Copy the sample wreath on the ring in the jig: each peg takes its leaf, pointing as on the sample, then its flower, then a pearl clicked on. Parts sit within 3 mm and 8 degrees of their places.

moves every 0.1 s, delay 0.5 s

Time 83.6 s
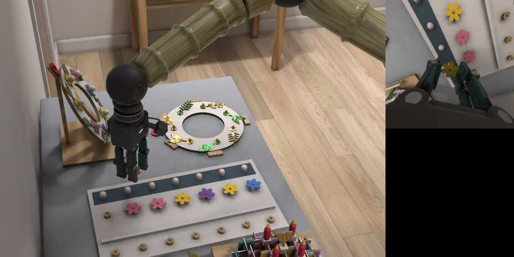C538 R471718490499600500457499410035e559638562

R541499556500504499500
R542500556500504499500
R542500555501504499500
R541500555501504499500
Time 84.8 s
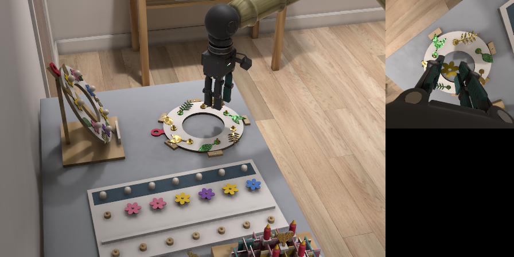C538 R522720561499600499443499418035e623648619

R500508500
R500503500
R500501499
hold
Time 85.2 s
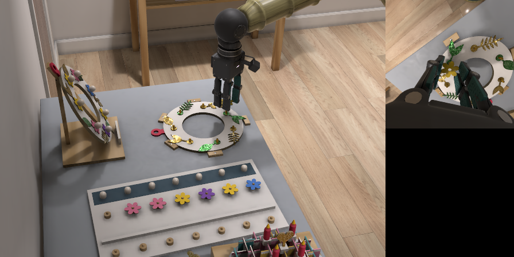C538 R527728568500600500441500419035e632655624

hold
hold
hold
hold
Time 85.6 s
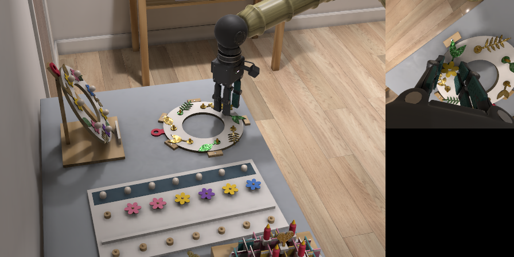C538 R527731568500600500441500419035e632656624

R500501499
R500503499
R501504498
R501504499
R500504499
R500504499
R500503499
R500503499
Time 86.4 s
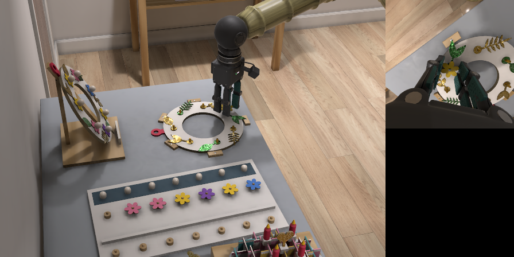C538 R527732568500600500441500419035e632656624

hold
R500499499
hold
R501497500
